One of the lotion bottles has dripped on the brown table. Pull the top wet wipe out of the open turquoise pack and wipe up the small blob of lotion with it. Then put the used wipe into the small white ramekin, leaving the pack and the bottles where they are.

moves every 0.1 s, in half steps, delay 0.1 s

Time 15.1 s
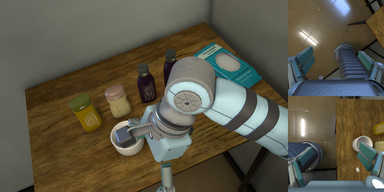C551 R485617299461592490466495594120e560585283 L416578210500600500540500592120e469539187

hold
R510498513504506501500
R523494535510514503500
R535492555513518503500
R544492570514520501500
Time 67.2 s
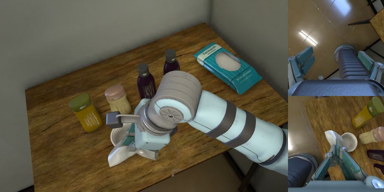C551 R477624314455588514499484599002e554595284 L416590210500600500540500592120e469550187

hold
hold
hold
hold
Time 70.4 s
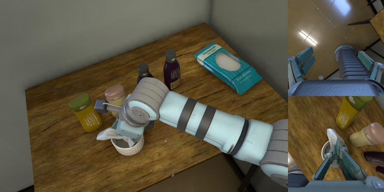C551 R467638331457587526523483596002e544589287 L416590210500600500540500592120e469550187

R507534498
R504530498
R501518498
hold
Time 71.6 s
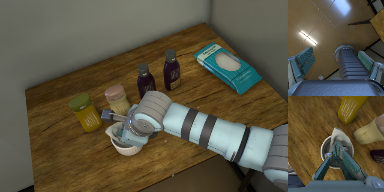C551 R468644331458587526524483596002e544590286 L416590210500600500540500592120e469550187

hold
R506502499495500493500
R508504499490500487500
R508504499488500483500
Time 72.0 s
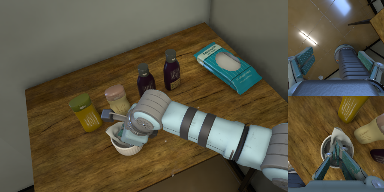C551 R469645331461589523524485596002e543588287 L416590210500600500540500592120e469550187

R507502498490500481524
R504498498495500488500
R500492500
R501482498
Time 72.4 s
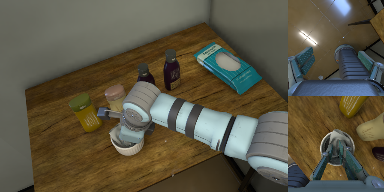C551 R470645330469593519522488597026e538584288 L416590210500600500540500592120e469551187

R504472498
R505468497
R505470497
R505468497
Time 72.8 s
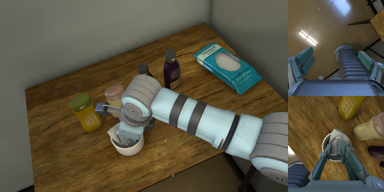C551 R471638330469593519522487597026e540586288 L417590210500600500540500592120e469550187

R505468497499498502513
R511464493499496502500
R516462490500494503500
R522452482503490505500
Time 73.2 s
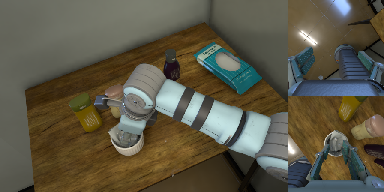C551 R473630328467593519520487597039e544587289 L416590210500600500540500592120e469550187

R530446476504486508521
R540446471504484508500
R546452466502484507500
R544462466501486506500
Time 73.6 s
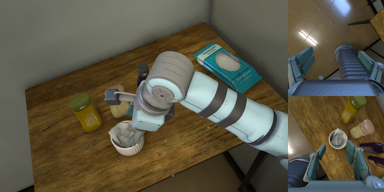C551 R481618322459589519511484598060e555592290 L416590210501600500540500592120e469550187

R534472474502488504500
R520484485
R505496494
hold
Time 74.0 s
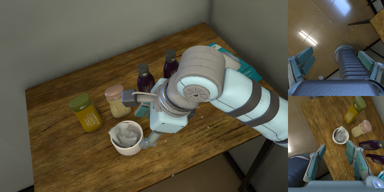C551 R486615318456588518506483598060e561593291 L417590210500600500540500592120e469550187

hold
hold
hold
hold
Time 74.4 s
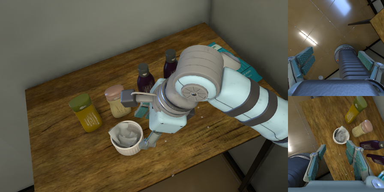C551 R486615318456588517506484598060e561593291 L416590210500600500540500592120e469550187

hold
hold
hold
hold
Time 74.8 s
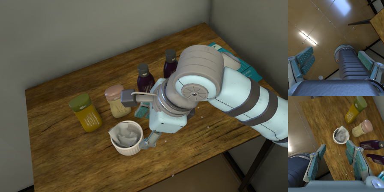C551 R486615318456588517506484598060e561593291 L416590210500600500540500592120e469550187

hold
hold
hold
hold
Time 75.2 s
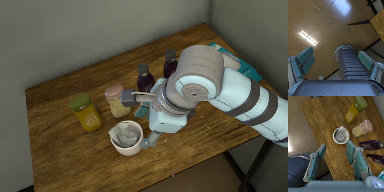C551 R486615318456588517506484598060e561593291 L416590210500600500540500592120e469550187

hold
hold
hold
hold
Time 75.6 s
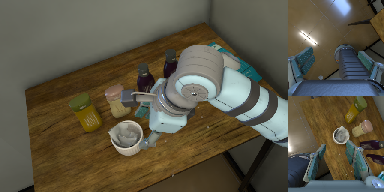C551 R486615318456588517506484598060e561593291 L416590210500600500540500592120e469550187

hold
hold
hold
hold
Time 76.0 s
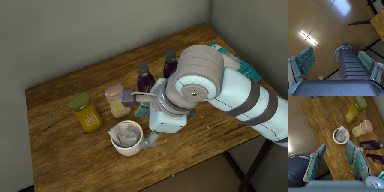C551 R486615318456588517506484598060e561593291 L416590210500600500540500592120e469550187

hold
hold
hold
hold
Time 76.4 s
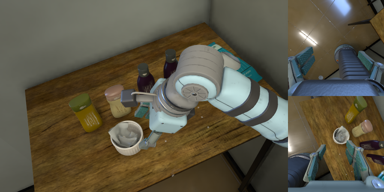C551 R486615318456588517506484598060e561593291 L416590210500600500540500592120e469550187

hold
hold
hold
hold
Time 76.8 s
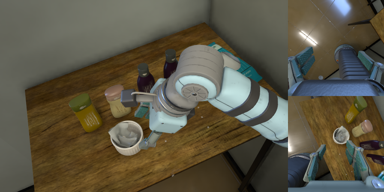C551 R486615318456588517506484598060e561593291 L416590210500600500540500592120e469550187

hold
hold
hold
hold
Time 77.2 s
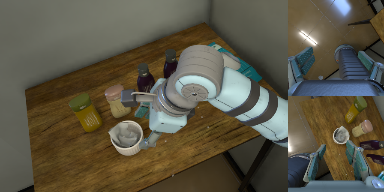C551 R486615318456588517506484598060e561593291 L416590210500600500540500592120e469550187

hold
hold
hold
hold
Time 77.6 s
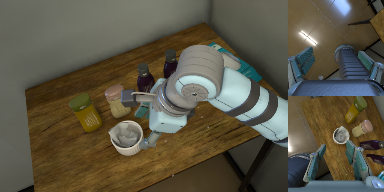C551 R486615318456588517506484598060e561593291 L416590210500600500540500592120e469550187

hold
hold
hold
hold
